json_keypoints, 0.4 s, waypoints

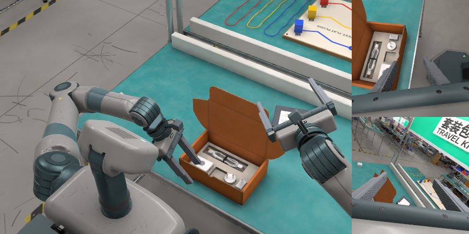R 530 -153 485, 72 67 -19, 69 -63 37, 128. L 432 77 128, 16 -51 -85, -96 -29 0, 70. Base. Camera -325 -498 1317, 55 45 -71, 60 -80 -5
{"right": {"points": [444.4, -234.0, 508.2, 479.4, -106.9, 458.2, 581.1, -199.8, 512.3]}, "left": {"points": [413.0, 138.3, 230.1, 388.5, 64.3, 128.3, 474.9, 90.4, 128.6]}, "base": [0.0, 0.0, 0.000]}

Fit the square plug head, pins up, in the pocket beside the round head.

{"right": {"points": [444.4, -232.9, 508.3, 479.5, -105.8, 458.2, 581.1, -198.8, 512.4]}, "left": {"points": [442.4, 283.5, 214.6, 443.3, 202.5, 115.2, 517.9, 253.2, 115.5]}}
